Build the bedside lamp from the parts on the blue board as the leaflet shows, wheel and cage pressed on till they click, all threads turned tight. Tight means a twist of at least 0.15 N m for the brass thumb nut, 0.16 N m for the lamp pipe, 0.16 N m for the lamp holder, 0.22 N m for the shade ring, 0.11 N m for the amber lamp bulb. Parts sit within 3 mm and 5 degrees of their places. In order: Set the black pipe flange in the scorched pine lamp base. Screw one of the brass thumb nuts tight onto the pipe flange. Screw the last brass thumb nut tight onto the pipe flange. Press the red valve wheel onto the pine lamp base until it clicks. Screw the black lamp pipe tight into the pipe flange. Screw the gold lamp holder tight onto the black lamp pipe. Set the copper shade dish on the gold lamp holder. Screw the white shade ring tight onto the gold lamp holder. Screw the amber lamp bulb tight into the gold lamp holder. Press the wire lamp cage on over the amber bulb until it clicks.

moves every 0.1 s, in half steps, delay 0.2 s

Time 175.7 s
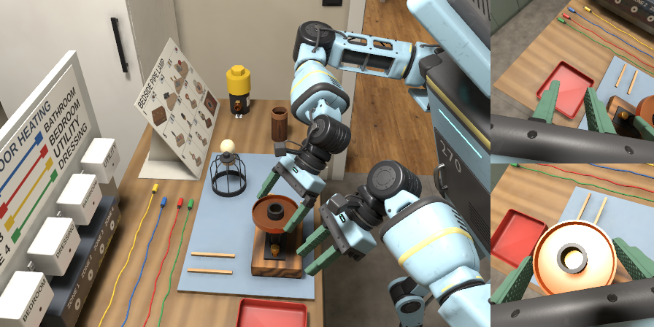C540 R510693433445577469451500587107e539636525 L522676384432571481473499596035e586649324

hold
hold
R500500500500500500500
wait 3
R500500500500500500510
hold
R504494502
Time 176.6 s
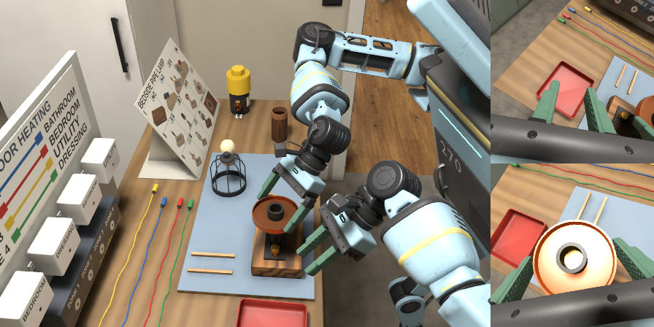C540 R510693433445577469451500587107e539636526 L522676384432571481473499596035e586649324

R515480508
R524468519500500497500
R531464534502504493500
R533470554502508487500
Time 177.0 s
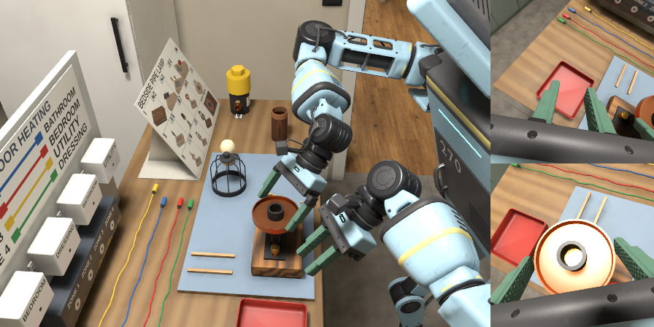C540 R512692434445577469451501587110e539635527 L522676384432571481473499596035e586649324

R532492580503510479500
R529512602503512473500
R526528610505514472500
R521538611506514474500e540514587
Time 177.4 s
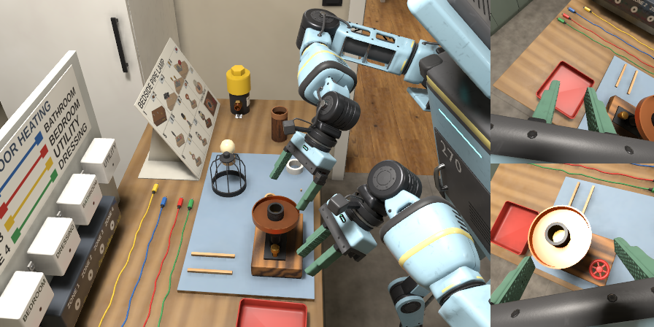C540 R519686448453584473457505590110e545632542 L522676384432571481473499596035e586649324

R518544611508516475500
R517546609508516475500
R516552608508516475500
R513552605508516475500
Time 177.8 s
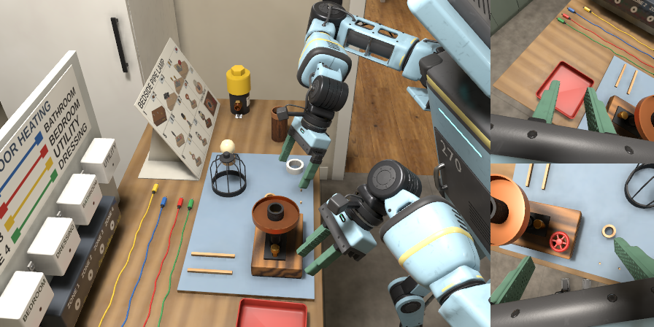C540 R524693469465592480467508594110e551634556 L522676384432571481473499596035e587649324

R515554603509516474500
R512554603510516475500e546520548
R511558599510516478500e542518540
R510558592512516480500e534518531
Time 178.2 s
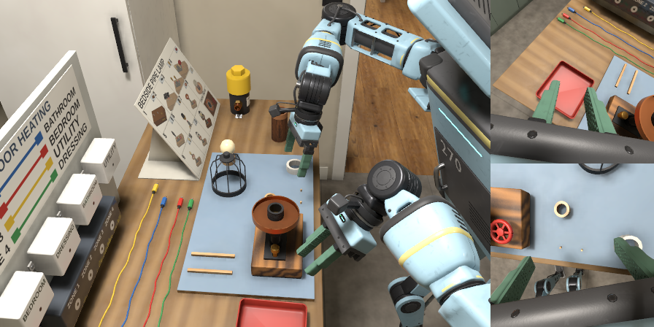C540 R527706495484598490481507598110e565642573 L522676384432571481473499596035e586649324

R508556577510514481500
R504546554507510486500
R503540529505506493500
R501526510503502497500
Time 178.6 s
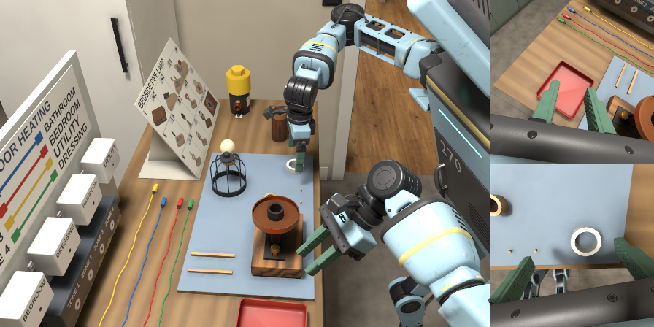C540 R529718514498600498493502600110e571646578 L522676384432571481473499596035e586649324

R500512500
hold
R500500500
hold
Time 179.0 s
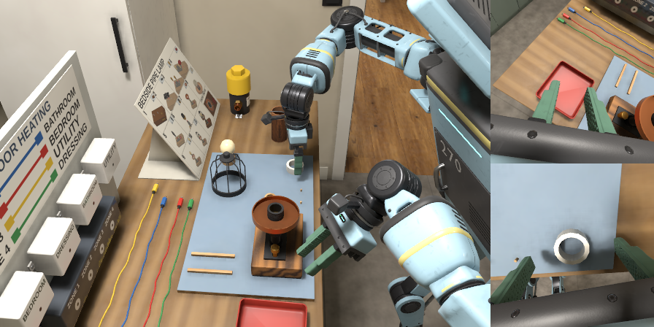C540 R530723516500600499495501600110e570648578 L522676384432571481473499596035e586649324

R500506500500500500460
R500522500500500500460
R503532500502500499460
R502532499
R500522500
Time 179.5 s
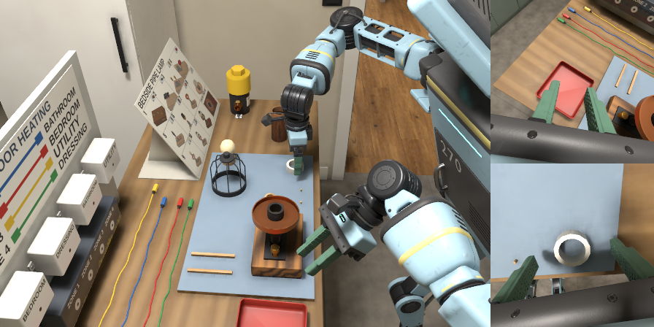C540 R530726516500600500495500600086e569649577 L522676384432571481473499596035e586649324

R500510500
R500502500
hold
hold
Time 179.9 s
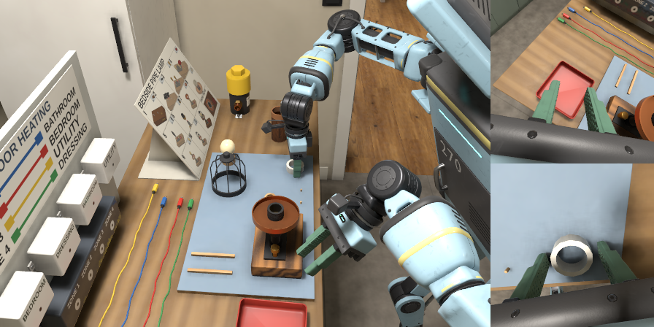C540 R530730516501600500495500600068e569650577 L522676384432571481473499596035e586649324

hold
hold
R500500500500500500472
R499500498
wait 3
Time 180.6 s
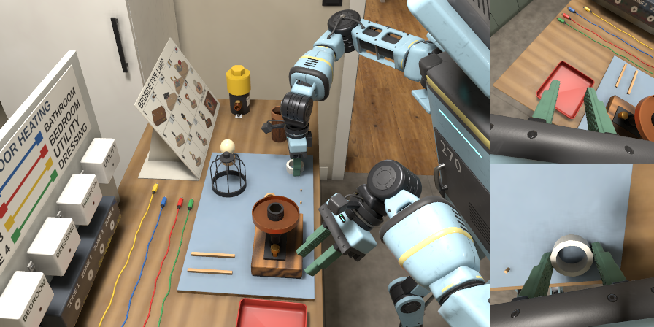C540 R530730516501600500495500600051e569650577 L522676384432571481473499596035e586649324

hold
R499492498
R498474491500496500500
R495454475500490500500
R490436451500482500500e471470475
R484426429500478500500e456462461
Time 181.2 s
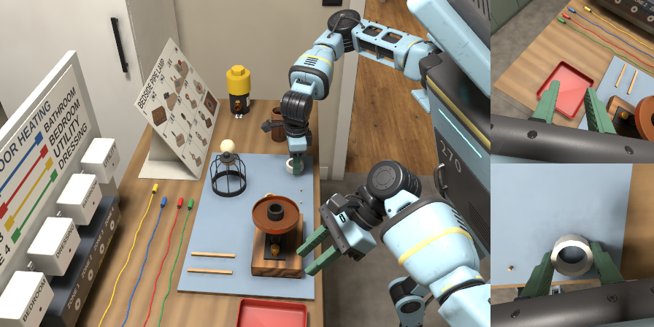C540 R529726514501600500492500600050e568648576 L522676385432571481473499596035e586649324

R482422418500476500500e448462445
R481426413500476500500
R480428409500474500500
R482436408499474498500
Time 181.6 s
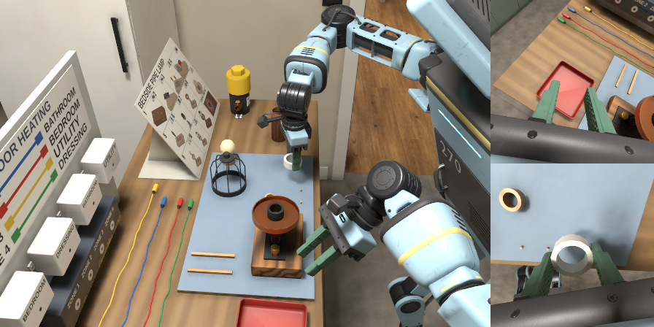C540 R526710499500600500476500597050e557640565 L522676384432571481473499596035e586649324

R479438405500474500500
R479442402500476500500e458464415
R478446400498476501500e463466408
R477450396498474501500e469474408
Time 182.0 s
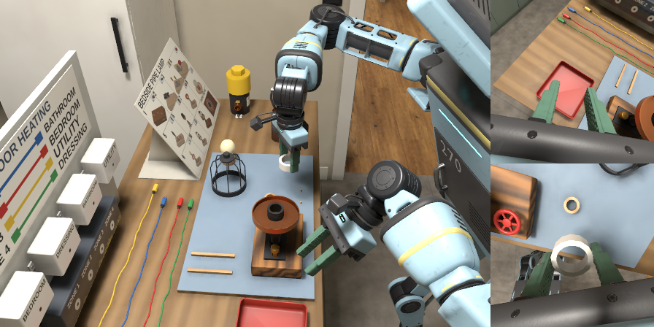C540 R522698481501600500459500591050e549635552 L522676384432571481473499596035e586649324

R478458395500474500500e471484398
R477466393500476500500e478488398
R476472395498476501500e485488394
R479482402498478501500e492494402
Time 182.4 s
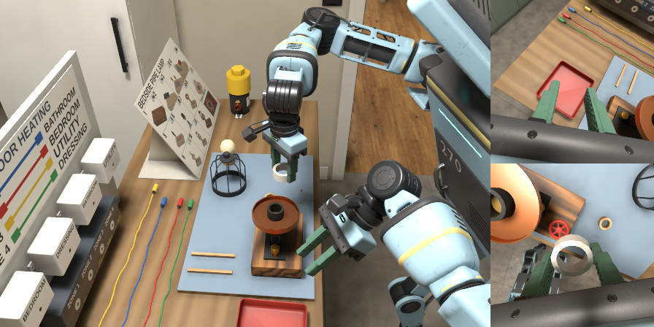C540 R516686456501600500441500580050e540629525 L522676384432571481473499596035e586649324

R482494421498482501500
R487506445498488501500
R493516474498494501500
R498520491500496500500
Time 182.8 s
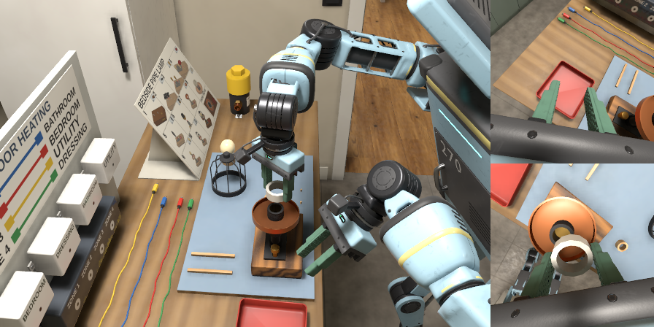C540 R512683436501600500429501570050e539629507 L522676384432571481473499596035e586649324

R500512500
R500504500
hold
hold
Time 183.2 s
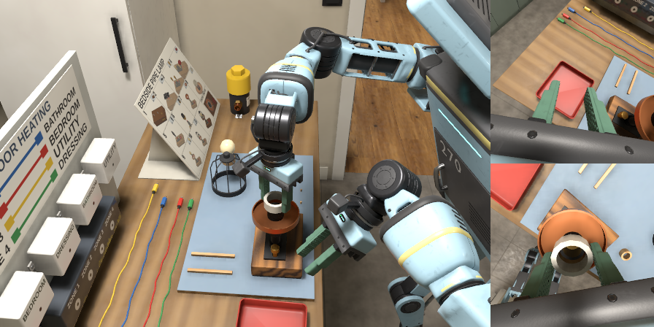C540 R512686434501600500427501569050e539631506 L522676384432571481473499596035e586649324

R498506501
R500510503
R501508502
hold
hold
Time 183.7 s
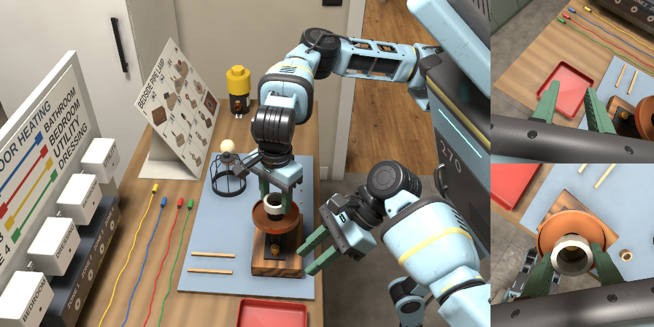C540 R511687434501600500427501569050e539631506 L522676384432571481473499596035e586649324

hold
R499502498
R499504498
R500506500
R500508500
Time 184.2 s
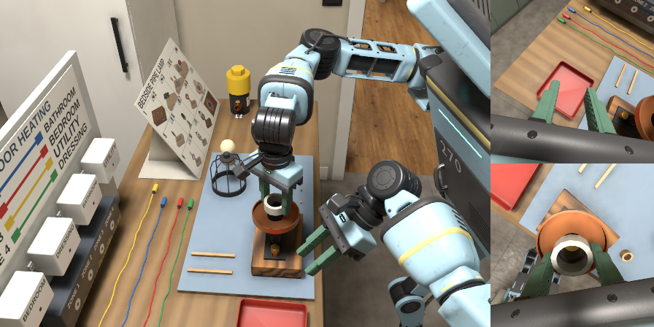C540 R511688434501600500427501569050e538632506 L522676384432571481473499596035e586649324

R500512500
R500512500
R500512500
R500510500
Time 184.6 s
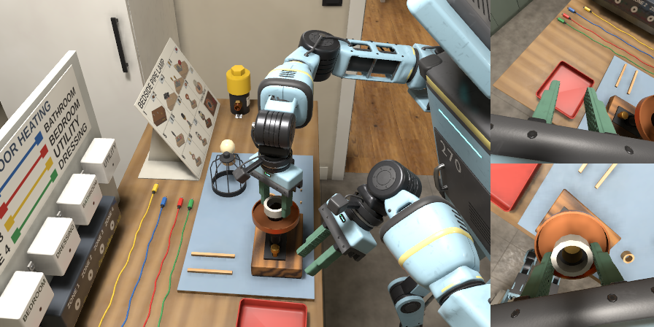C540 R511690434501600500427501569050e538633506 L522676384432571481473499596035e586649324

R500512500
R500512500
R500508500
R500504500
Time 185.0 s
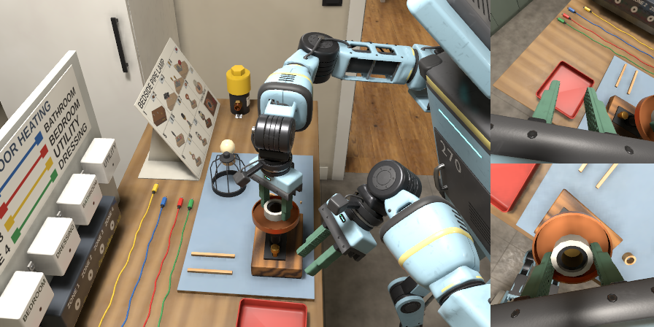C540 R512692434501600500427501569050e538634506 L522676384432571481473499596035e586649324

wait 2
R500504500498534501500e500492497
R500502500498570501500
R499502498500592500500
R499502498500606500500e502490496
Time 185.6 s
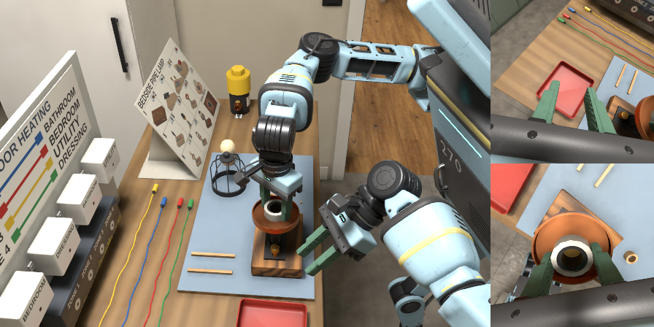C540 R512692434500600500435500576050e538634506 L522676384432571481473499596035e586649324

R500502500500612500500
R500502500500612500500e503484497
R499502498500614500500
R499502498501614502500e506484498
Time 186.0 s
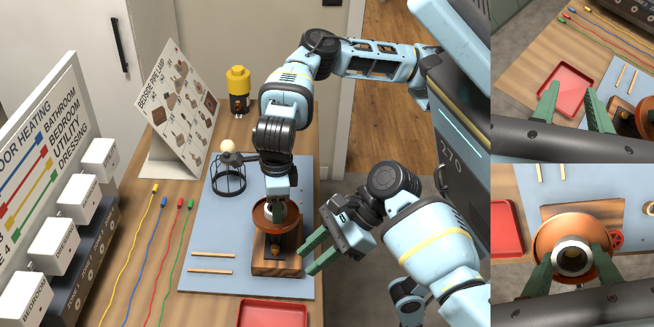C540 R512692434501600500505500600050e539632505 L522676384432571481473499596035e586649324

R500502500500612500500
R500502500500612500500e505484496
R499502498500614500500
R499502498500614500500e506482495
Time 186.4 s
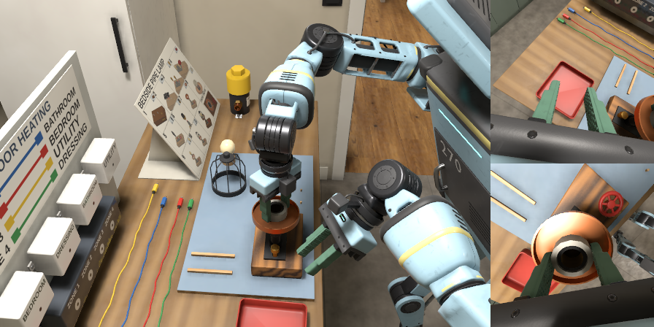C540 R512692434501600500585499553050e540627504 L522676384432571481473499596035e586649324

R500502500500612500500
R500502500500612500500
R499502498500612500500e508480493
R499502498500612500500
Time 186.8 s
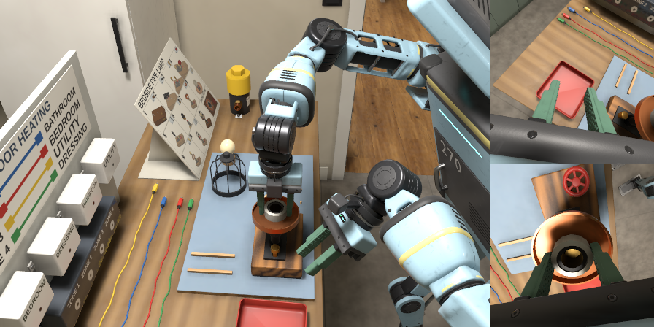C540 R512692434501600500595499470050e541624504 L522676384432571481473499596035e586649324

R500502500500614500500e508480493
R500502500500614500500
R500500500500612500500e509478489
R499500498500612500500
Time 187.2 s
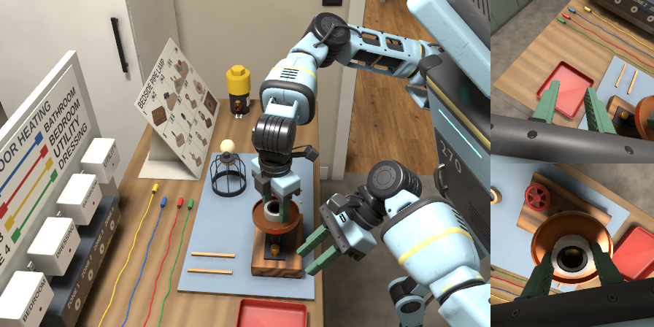C540 R511693434501600500539499408050e542620502 L522676384432571481473499596035e586649324

R499500498500612500500e511476488
R499500498498612501500
R499500498498612501500e513476484
R499500498498614501500
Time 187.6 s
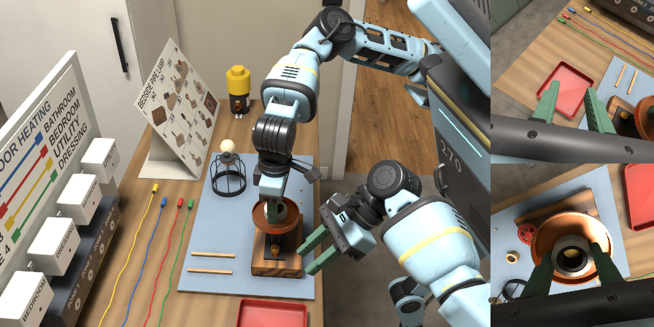C540 R511693434501600500457500410050e545615499 L522676385432571481473499596035e586649324

R499500498498614501500e516474479
R499500498498604501500
R499500498498564501500
R499500498498522501500
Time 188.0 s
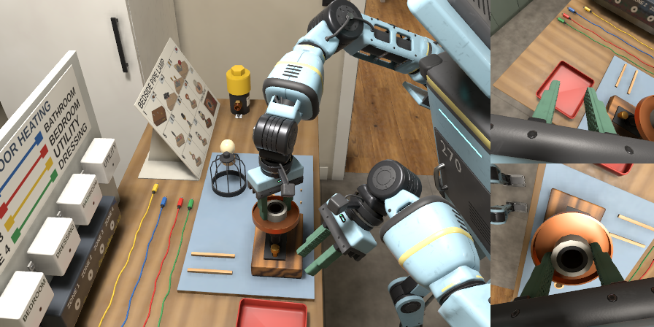C540 R512693434501600500404500473050e548610496 L522676385432571481473499596035e586649324

hold
hold
R499500498500466500512e486520515
R499500498500430500500
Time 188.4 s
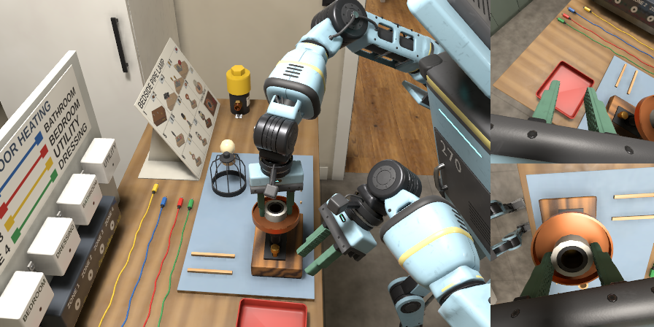C540 R512693434500600500400500492050e548609495 L522676385432571481473499596035e586649324

R498500501498406501500
R500498500498392501500e486522517
R502500499500386500500
R502502499500384500500e488524510
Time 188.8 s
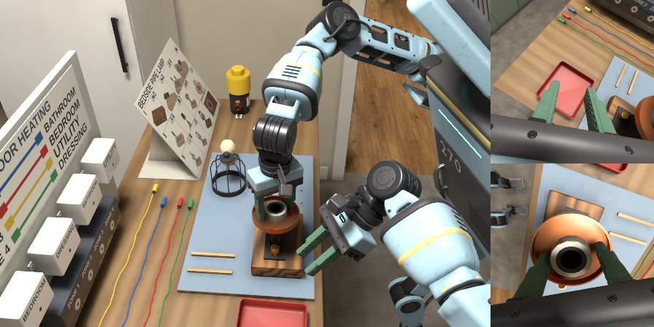C540 R511693434500600499414500449062e545614499 L522676384432571481473499596035e586649324

R500502500500384500500
R500502500500384500500e491522508
R500500500500384500500
R500498500500384500500
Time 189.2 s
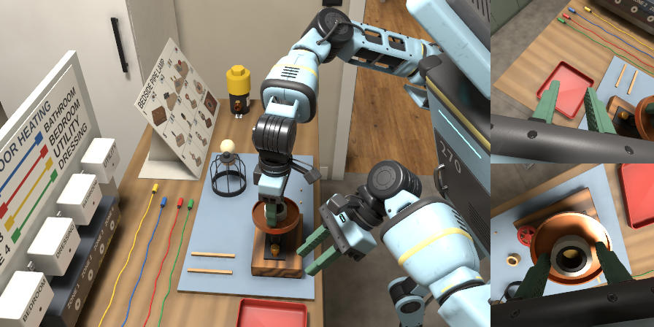C540 R512693434501600499484499401062e543619502 L522676384432571481473499596035e586649324

R501506502502384499500e493520504
R498500501500384500500
R500498500500386500500
R500498500500386500500e497512503
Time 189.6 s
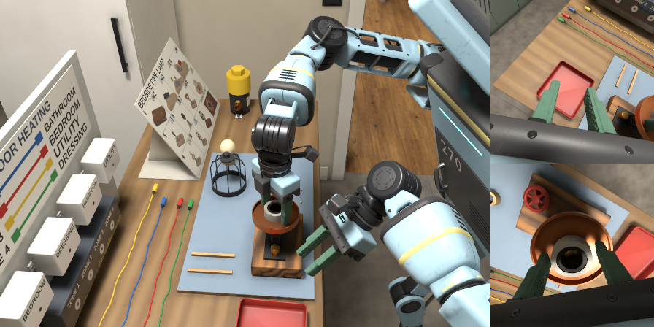C540 R512693434502600500574498433062e540625504 L522676384432571481473499596035e586649324

R500502500500384500500
R500500500500384500500
R500502500500384500500e497514503
R500500500500384500500
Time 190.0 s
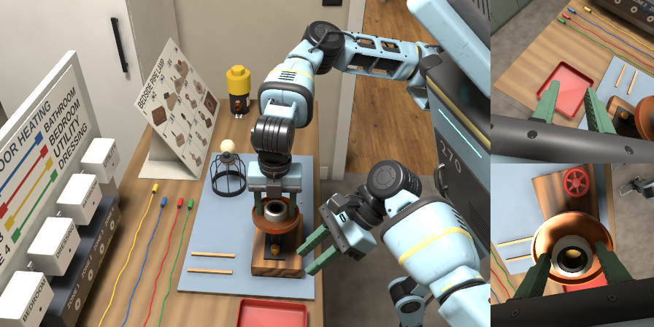C540 R512693434502600500599498514062e539629504 L522676384432571481473499596035e586649324

R500500500500384500500
R500502500500384500500e497512503
R500500500498384501500
R500500500498392501500e497508503
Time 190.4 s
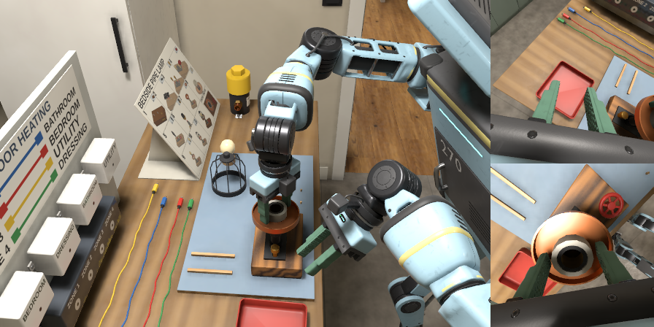C540 R512693434501600501552499585062e539632505 L522676384432571481473499596035e586649324

R500500500500434500500
R502500499500478500500
hold
R500500500500500500500
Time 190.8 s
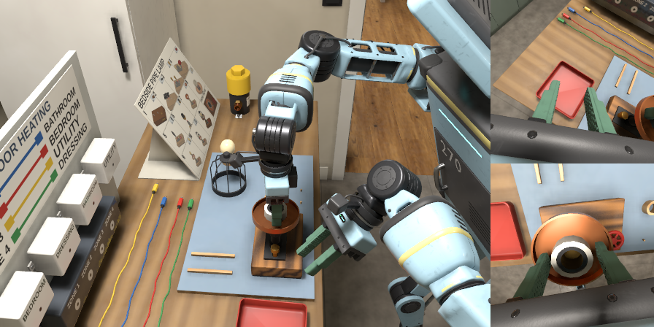C540 R511693434500600500493500600062e538633505 L522676384432571481473499596035e586649324

hold
R500500500500506500477
R500500500500534500500
R500502500500568500500e502492499
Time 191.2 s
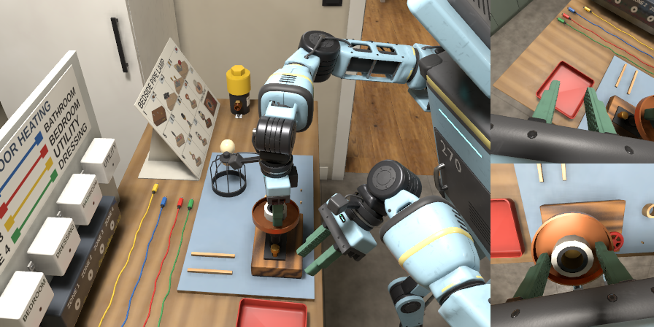C540 R512693434500600500493500600061e538633505 L522676384432571481473499596035e586649324

R500502500500594500500
R500502500500608500500e503488497
R500502500500614500500
R500502500500616500500e503486497
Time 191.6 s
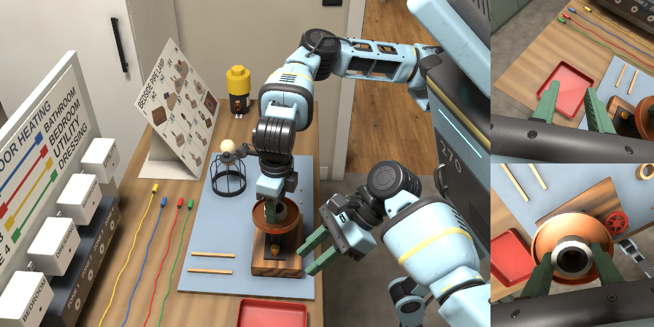C540 R512693434500600500547500588051e538632505 L522676384432571481473499596035e586649324

R500502500500616500500
R500502500500616500500e503488497
R500502500500616500500e506482498
R500502500500616500500
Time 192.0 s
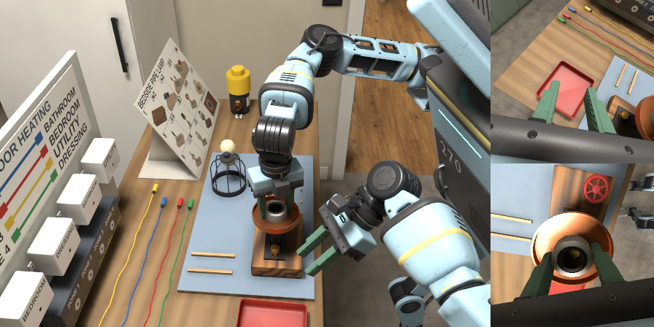C540 R512693434501600500600499510051e539628505 L522676384432571481473499596035e586649324

R499502498500616500500e506482495
R499502498500616500500
R499502498498616501500e507480499
R499500498498616501500
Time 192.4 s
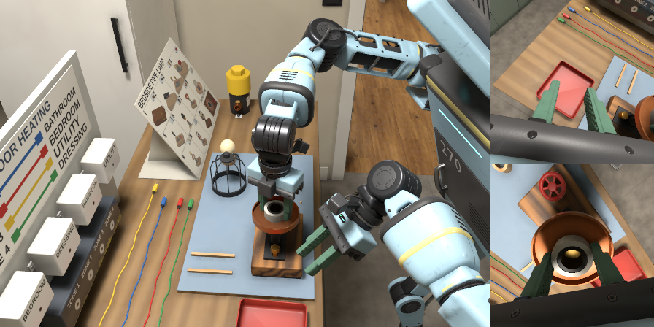C540 R512693434501600500571499429051e541624503 L522676384432571481473499596035e586649324

R499500498500616500500e509478492
R499500498498616501500
R499500498498616501500e510476494
R499500498498614501500
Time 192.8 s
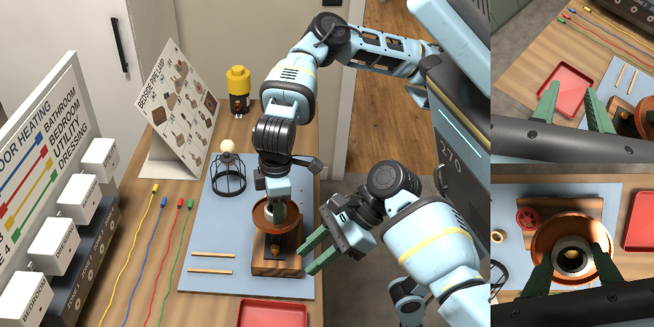C540 R512693434501600499491499400051e542620502 L522675385432571481473499596035e586649324

R499500498500614500500e511476488
R499500498500616500500
R499500498500616503500e515474487
R499500498500608503500
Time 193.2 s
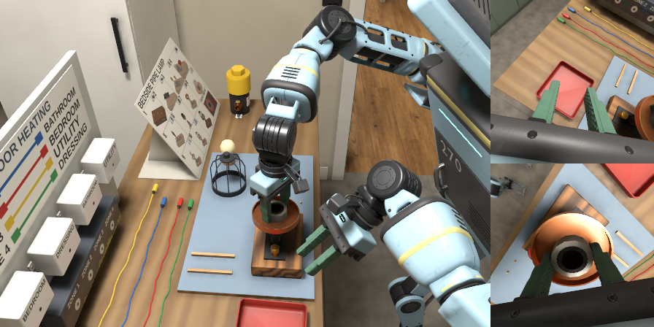C540 R512693434501600500418500443051e545615499 L522676385432571481473499596035e586649324

R499500498500568500500e512482490
hold
hold
hold
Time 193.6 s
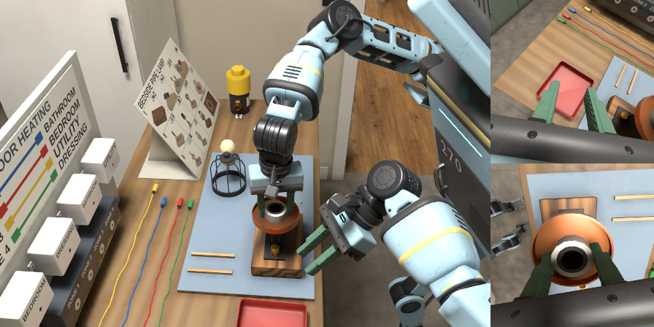C540 R512693434500600500400500492051e546612497 L522676385432571481473499596035e586649324

R499500498500468500511
R499498498500434500500
R500500500500410500500e490516513
R501500502500396500500
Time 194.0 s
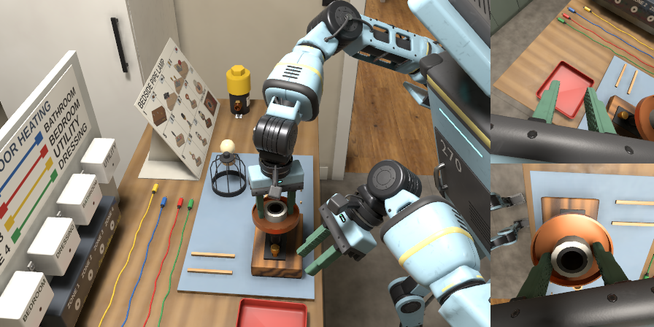C540 R511693434500600500405500468062e546613498 L522676384432571481473499596035e587649324

R501500502500392500500
R500500500500392500500e490520513
R500502500500392500500
R500500500500392500500
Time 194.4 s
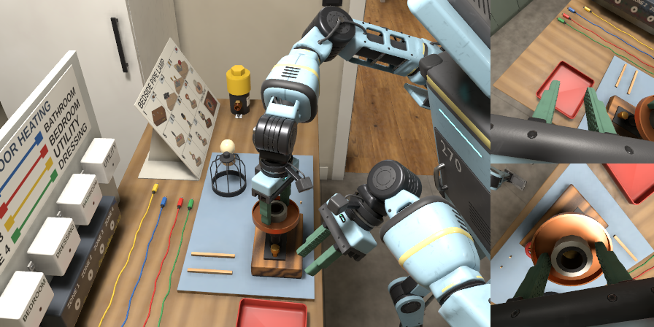C540 R512693434500600499448500415062e544617501 L522676384432571481473499596035e586649324

R500500500500390500500e491522508
R500502500500390500500
R500500500500392500500e494518505
R500502500500392500500
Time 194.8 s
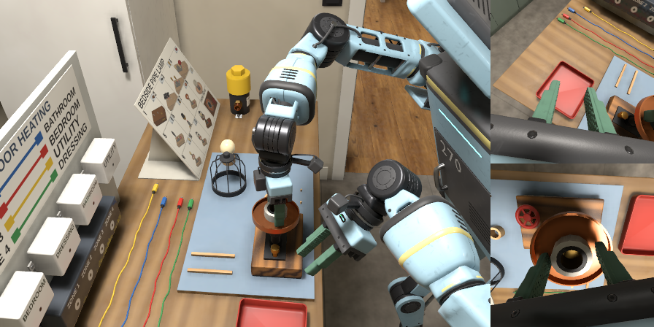C540 R512693434501600499528499404062e542622503 L522676384432571481473499596035e586649324

R500500500500392500500e496512501
R500502500500392500500
R500498500500390500500
R500500500500390500500e496516501
